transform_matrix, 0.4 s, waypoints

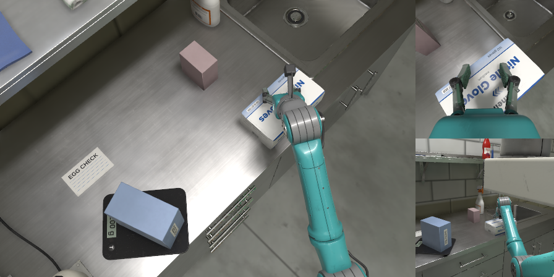R 1041 -413 992, 58 -44 -68, -61 -80 0, 61. Camera 766 69 1985, 29 -23 -93, -70 -72 -4
matrix: 0.542 -0.606 0.582 1.041 -0.414 -0.795 -0.443 -0.413 0.731 -0.001 -0.682 0.992; gripper: 0.061

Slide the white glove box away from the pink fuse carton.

matrix: 0.555 -0.592 0.584 1.034 -0.406 -0.806 -0.431 -0.412 0.726 0.002 -0.687 0.979; gripper: 0.060
